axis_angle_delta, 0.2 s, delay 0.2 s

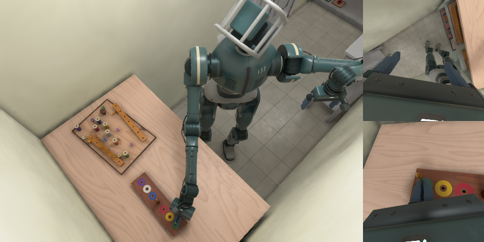R 696 -341 52, 61 -36 -71, -51 -86 0, 4. L 289 279 455, 0 0 -100, 0 -100 0, 110. Base. Camera 827 -302 1421, -45 0 -89, 3 100 -1

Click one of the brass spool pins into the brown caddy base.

right position: -0.1 0.1 0.1; rotation: 0.72 0.70 0.02 0.5; gripper: 1.7
left position: 0.0 0.0 0.0
base: 0.0 0.0 0.0
